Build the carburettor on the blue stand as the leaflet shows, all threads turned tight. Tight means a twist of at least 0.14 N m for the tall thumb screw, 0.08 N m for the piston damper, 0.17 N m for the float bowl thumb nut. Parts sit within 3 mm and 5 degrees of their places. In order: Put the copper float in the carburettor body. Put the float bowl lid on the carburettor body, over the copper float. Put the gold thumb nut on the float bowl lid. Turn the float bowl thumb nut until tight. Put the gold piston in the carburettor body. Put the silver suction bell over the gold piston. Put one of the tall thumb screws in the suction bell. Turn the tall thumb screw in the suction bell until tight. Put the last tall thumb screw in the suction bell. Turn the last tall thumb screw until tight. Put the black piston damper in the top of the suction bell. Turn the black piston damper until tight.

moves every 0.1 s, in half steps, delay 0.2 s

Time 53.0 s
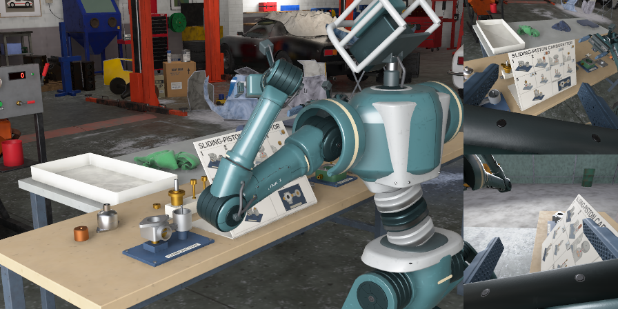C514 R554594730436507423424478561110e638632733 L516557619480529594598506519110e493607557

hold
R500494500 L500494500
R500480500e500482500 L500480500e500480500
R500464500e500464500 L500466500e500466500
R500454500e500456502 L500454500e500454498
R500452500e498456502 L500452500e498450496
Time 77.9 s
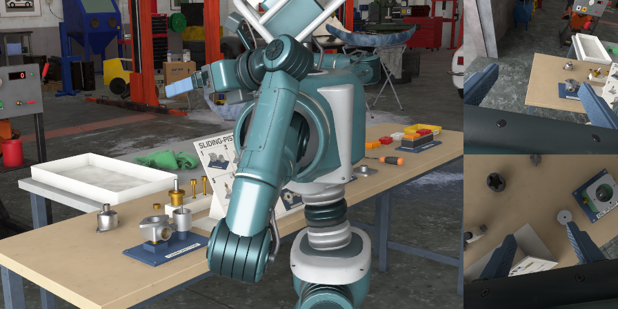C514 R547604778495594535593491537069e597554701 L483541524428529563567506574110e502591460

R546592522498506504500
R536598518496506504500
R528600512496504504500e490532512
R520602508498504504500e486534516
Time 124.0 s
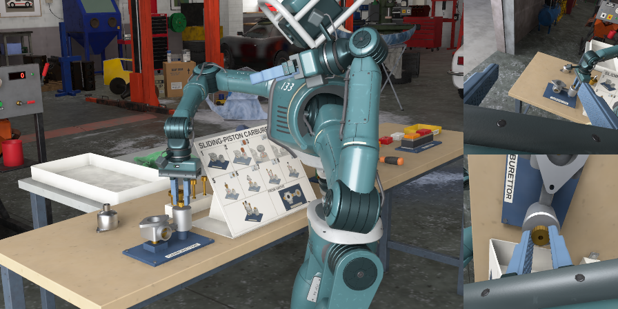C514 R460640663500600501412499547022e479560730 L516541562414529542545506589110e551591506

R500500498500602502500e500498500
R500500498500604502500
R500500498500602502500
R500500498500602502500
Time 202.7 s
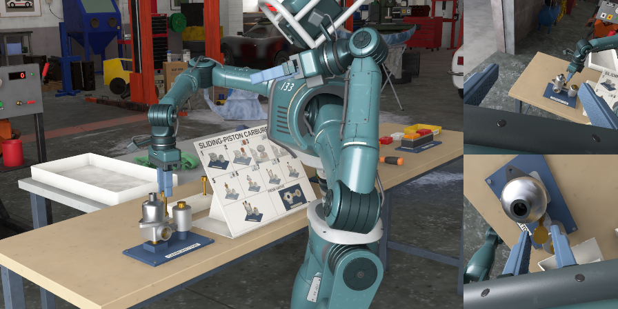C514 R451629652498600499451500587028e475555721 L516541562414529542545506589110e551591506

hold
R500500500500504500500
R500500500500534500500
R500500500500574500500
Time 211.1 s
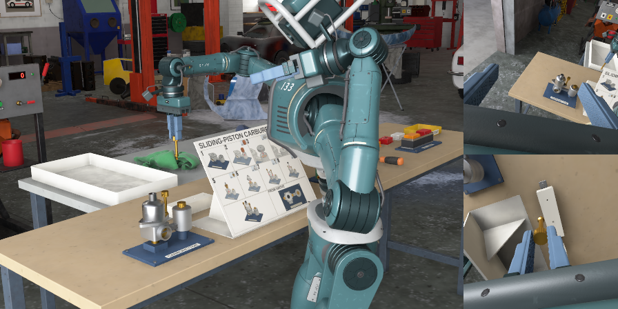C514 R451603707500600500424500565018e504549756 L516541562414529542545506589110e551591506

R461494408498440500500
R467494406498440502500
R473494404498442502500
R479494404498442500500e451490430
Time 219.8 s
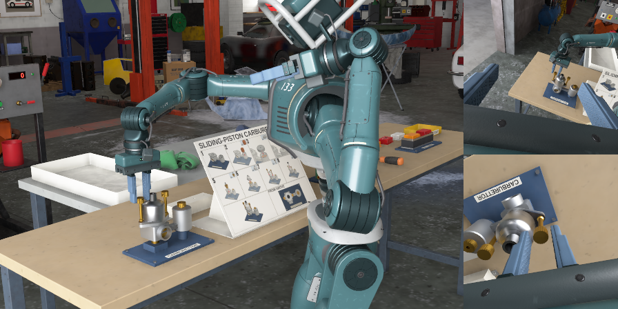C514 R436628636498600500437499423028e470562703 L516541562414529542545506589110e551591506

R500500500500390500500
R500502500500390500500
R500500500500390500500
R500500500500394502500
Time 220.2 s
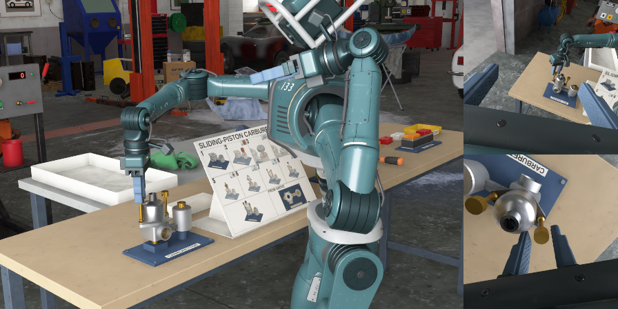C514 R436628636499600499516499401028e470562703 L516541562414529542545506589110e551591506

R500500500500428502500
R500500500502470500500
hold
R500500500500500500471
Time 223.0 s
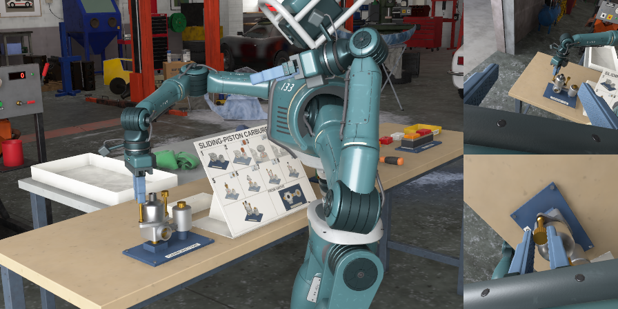C514 R436628636498600500481500598018e470558701 L516541562414529542545506589110e551591506

R500500502498610500500e502482498
R500500502498610500500
R500500502500610500500
R500500502498612500500
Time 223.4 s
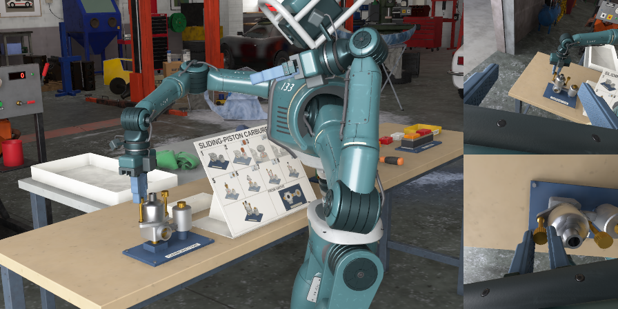C514 R436628636498600500560501580018e471555700 L516541562414529542545506589110e551591506

R500500502498612500500
R500500502500608500500
R500500500500572500500
R500500500500530500500
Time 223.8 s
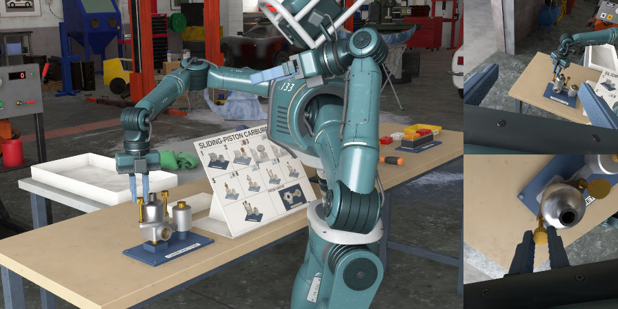C514 R436628636499600499599501510018e471553700 L516541562414529542545506589110e551591506

hold
hold
R500500502500498500510
hold
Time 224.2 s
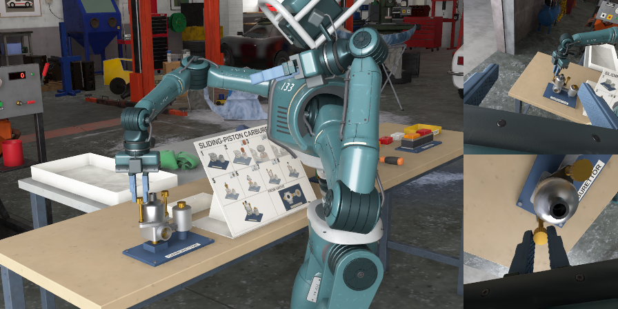C514 R436628636499600499600501497018e471552700 L516541562414529542545506589110e551591506

R500500500500500500500
hold
R500500498500498500500
R500500500500462500500
R500500500500418500500
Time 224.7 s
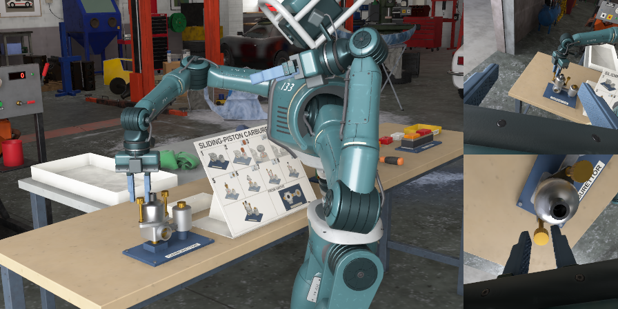C514 R436628636499600499600501497028e471552700 L516541562414529542545506589110e551591506

R500500500500396500500
R500500500500392502500
R500500500500390502500
R500500500502390500500
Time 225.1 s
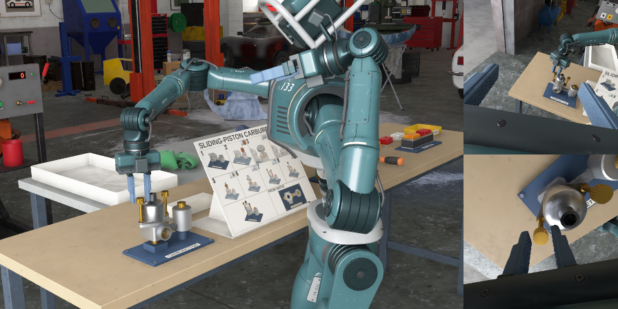C514 R436628636499600499583501555028e471555701 L516541562414529542545506589110e551591506

R500500500502388500500
R500500500500390500500
R500500500500390500500
R500500500500390500500e500504502
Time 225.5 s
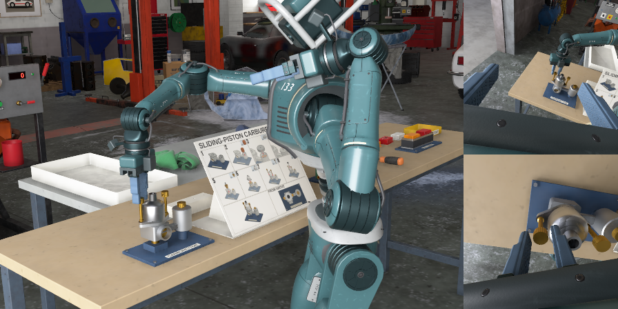C514 R436628636499600500515500599028e471557701 L516541562414529542545506589110e551591506

R500500500500390500500
R500500500500390500500
R500500500500390500500
R500500500500388500500
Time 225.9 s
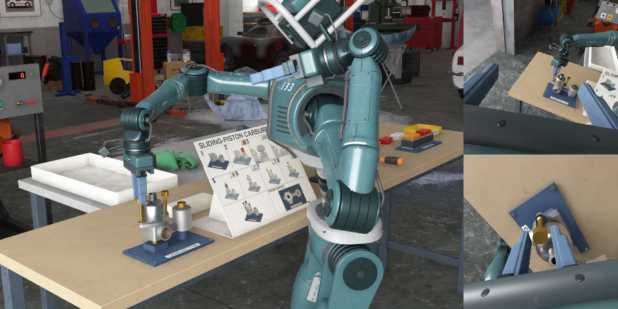C514 R436628636499600500437499578028e470559702 L516541562414529542545506589110e551591506

R500500500500390502500
R500500500500390502500
R500500500500390500500
R500500500500390500500e500500500
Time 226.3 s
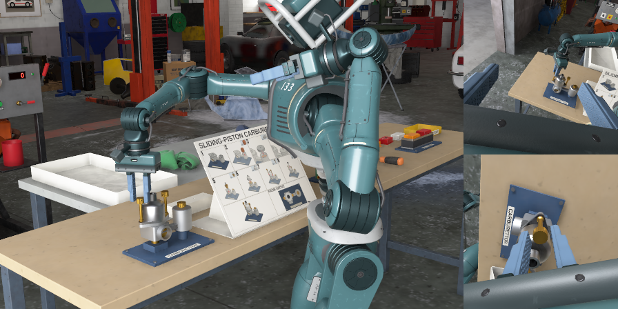C514 R436628636498600500400498505028e470561702 L516541562414529542545506589110e551591506

R500500500500390500500
R500500500502390500500
R500500500502390500500
R500500500500390500500
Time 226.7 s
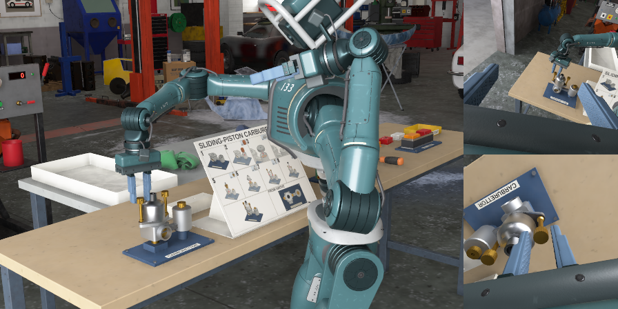C514 R436628636498600499430498429028e470561702 L516541562414529542545506589110e552591506

R500500500500390500500
R500500500500390500500
R500500500500390500500
R498500500500394500500
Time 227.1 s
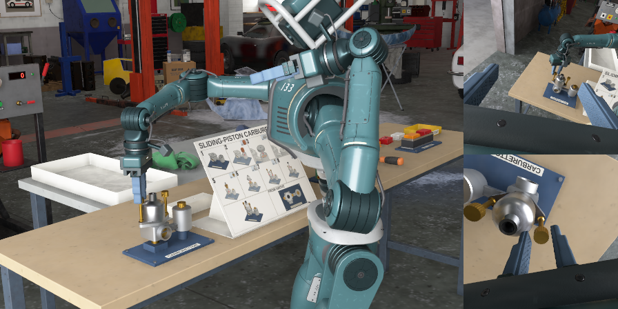C514 R436628636499600500505500400028e470563703 L516541562414529542545506589110e552591506

R500500500500428500500
R500500500500470502500e500492500
hold
R500500500500500500472
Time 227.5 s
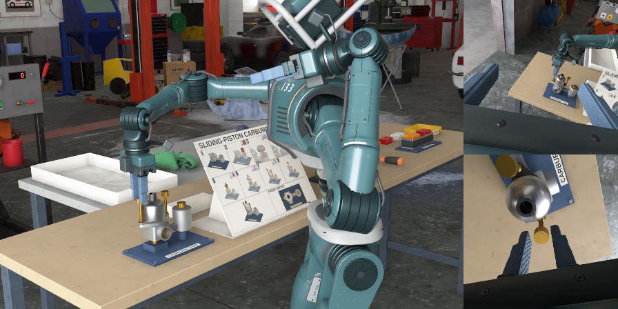C514 R436628636499600499563500423028e470563703 L516541562414529542545506589110e551591506

hold
hold
hold
R500500502500504500500
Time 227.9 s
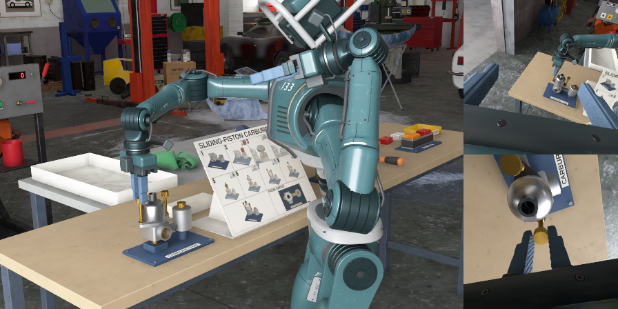C514 R436628636499600499564500423019e470563703 L516541562414529542545506589110e551591506

R500500502500538500500
R500500502500582500500
R500500502500604500500
R500500502500610498500
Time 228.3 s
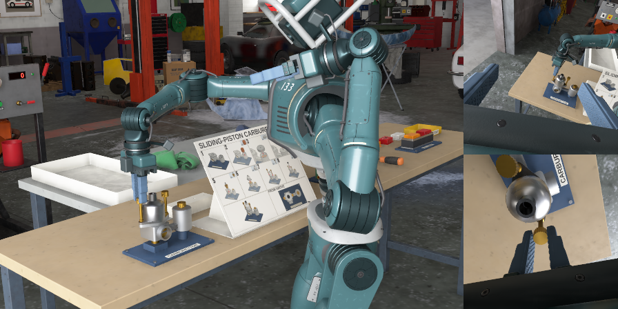C514 R436628636498600499547500412018e470562703 L516541562414529542545506589110e551591506

R500500502500612498500
R500500502500612500500
R500500502500610500500
R500500502500610500500e500492498
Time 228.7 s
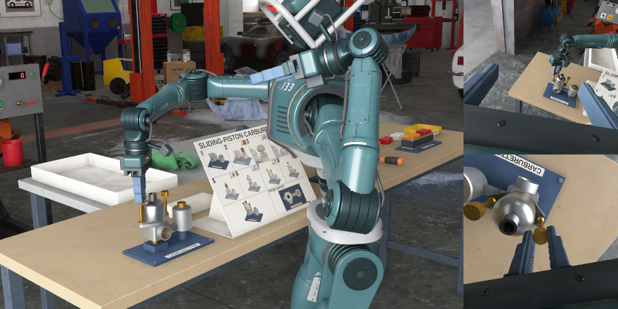C514 R436628636498600500466499406018e470562703 L516541562414529542545506589110e551591506

R500500502500610500500
R500500502498610500500
R500500502498610500500
R500500502500610500500e500488496
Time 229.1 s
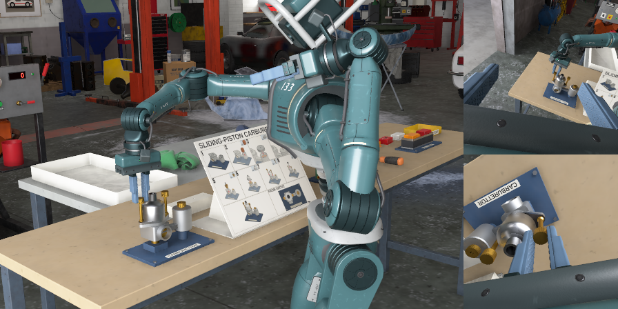C514 R436628636498600500408498461018e470561702 L516541562414529542545506589110e551591506

R500500502500610500500
R500500502500612500500
R500500502500610500500
R500500502500610498500
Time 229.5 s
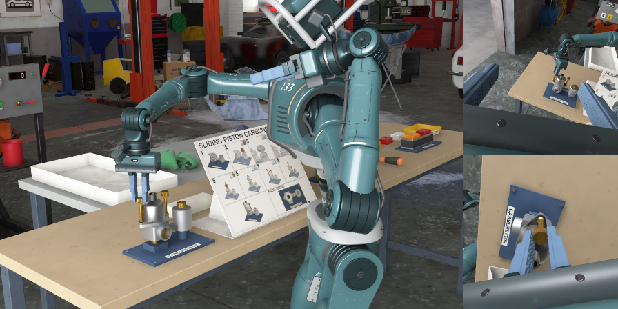C514 R436628636498600499409499542018e470559702 L516541562414529542545506589110e551591506

R500500502498610498500
R500500502498610500500
R500500502500610500500
R500500502500612500500e502486498
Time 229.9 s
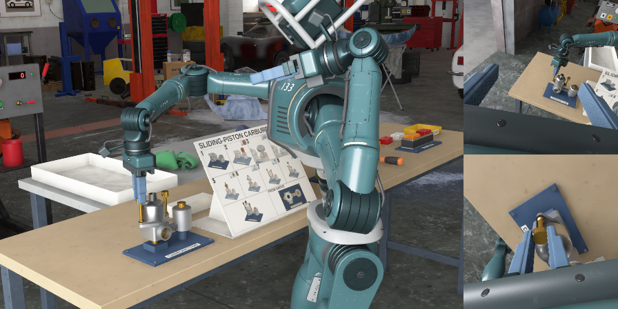C514 R436628636498600499470500596018e470558702 L516541562414529542545506589110e551591506

R500500502500610500500
R500500502500610500500
R500500502498612500500
R500500502498612500500
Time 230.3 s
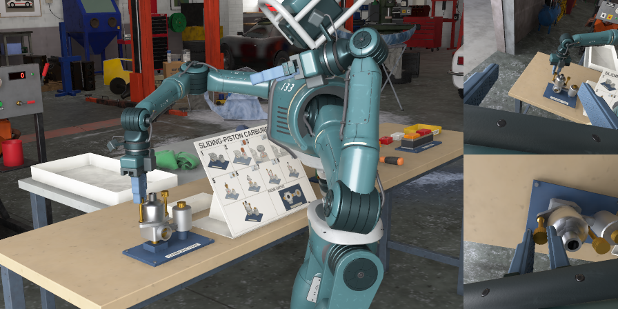C514 R436628636498600500551501586018e471556701 L516541562414529542545506589110e552591506

R500500502498610500500
R500500502500608500500e502482494
R500500502500574500500
R500500502500530500500
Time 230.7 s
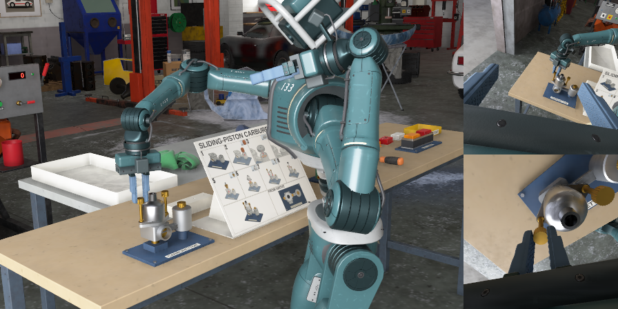C514 R436628636498600499598502520018e471553700 L516541562414529542545506589110e551591506

hold
hold
R500500500500498500510
hold
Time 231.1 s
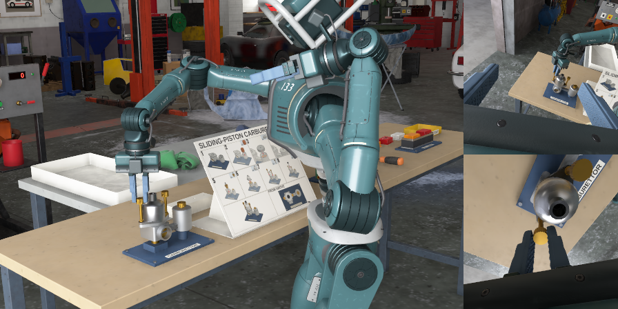C514 R436628636498600500600502496018e471552700 L516541562414529542545506589110e551591506

hold
R500500500
R500500500500496500500
R500500500500462500500
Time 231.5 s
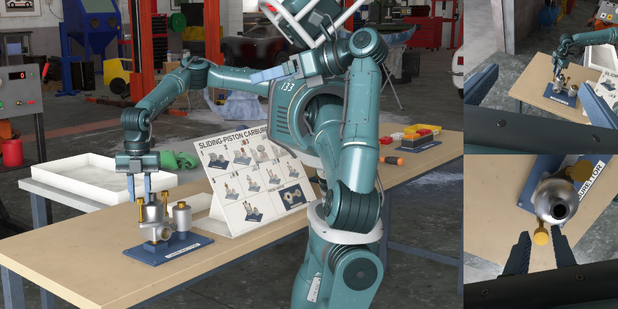C514 R436628636498600500600502497028e471553700 L516541562414529542545506589110e551591506

R500500500500418500500
R500500500500396500500
R500500500500390500500
R500500500500390500500
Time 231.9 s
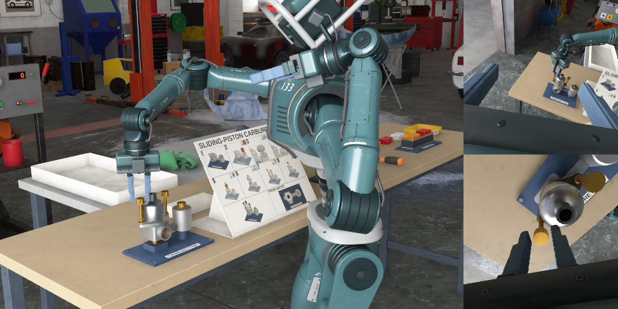C514 R436628636498600499593502537028e471554701 L516541562414529542545506589110e551591506

R500500500502390500500
R500500500500390502500
R500500500500390502500
R500500500500388500500
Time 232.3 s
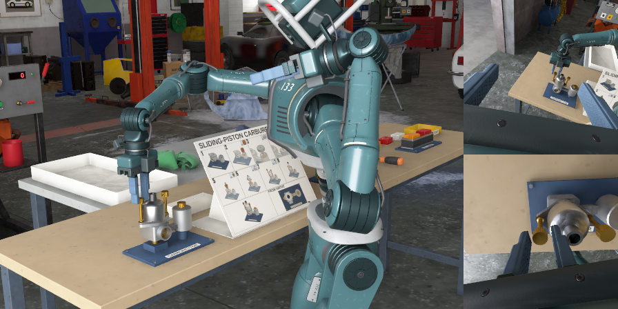C514 R436628636499600500535501594028e471557701 L516541562414529542545506589110e551591506

R500500500500388500500
R500500500500390500500
R500500500500390500500e500502500
R500500500500392502500
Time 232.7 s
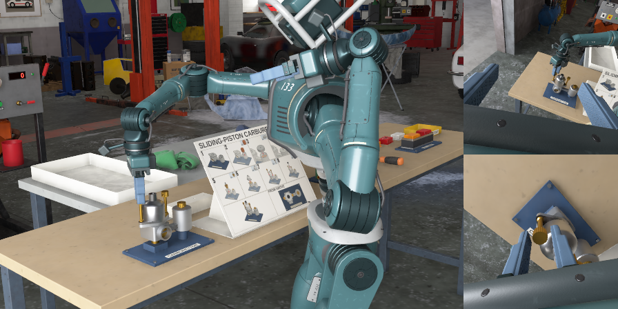C514 R436628637499600499454500589028e470559702 L516541562414529542545506589110e551591506

R500500498500390502500
R500502500502388500500
R500502500502388500500
R500500500500390500500
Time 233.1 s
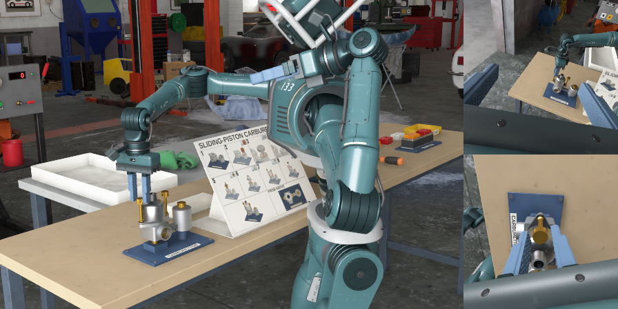C514 R436628636498600499403499526028e470560702 L516541562414529542545506589110e551591506

R500498500500390500500
R500500500500390500500
R500500500500390500500
R500500500500390500500e500500500
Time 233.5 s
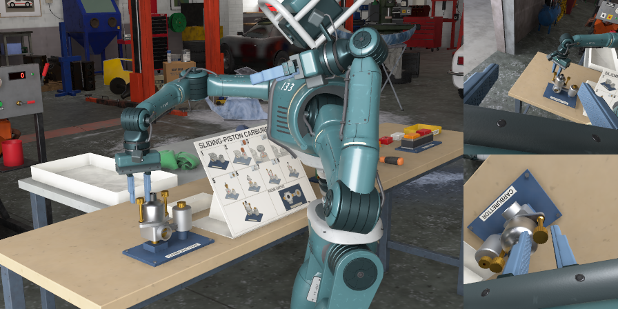C514 R436628636499600500416499445028e470562702 L516541562414529542545506589110e551591506

R500500500500390500500
R500500500500390502500
R500500500500390502500
R500500500502390500500
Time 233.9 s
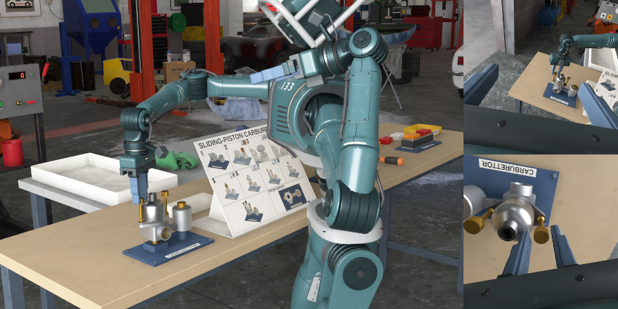C514 R436629636499600499484499401028e470562703 L516541562414529542545506589110e551591506

R500500500502392500500
R500500500500428500500
R500500500500472500500
hold
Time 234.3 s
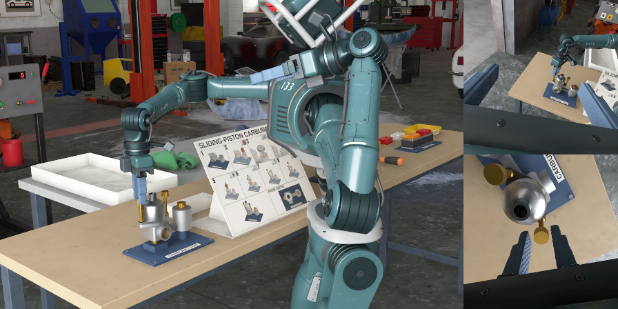C514 R436628636498600500559501419028e470563703 L516541562414529542545506589110e551591506

R500500500500500500471
hold
hold
hold
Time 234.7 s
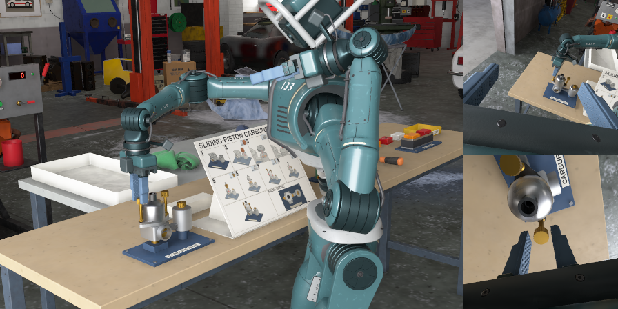C514 R436628636498600500564501423022e470563703 L516541562414529542545506589110e551591506

R500500502500504500500
R500500502500538500500
R500500502500580500500
R500500502500604500500e500490498
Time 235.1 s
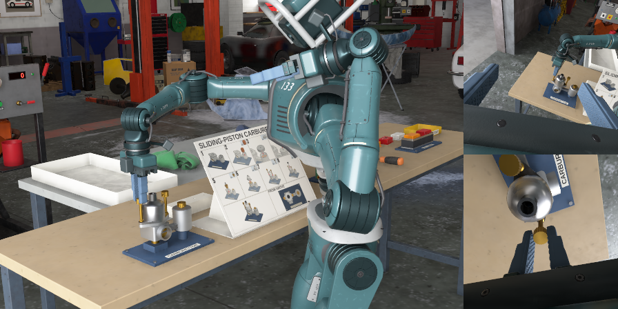C514 R436628636498600499560500420018e470563703 L516541562414529542545506589110e551591506

R500500502500612500500
R500500502500612500500
R500500502498612500500
R500500502498612500500
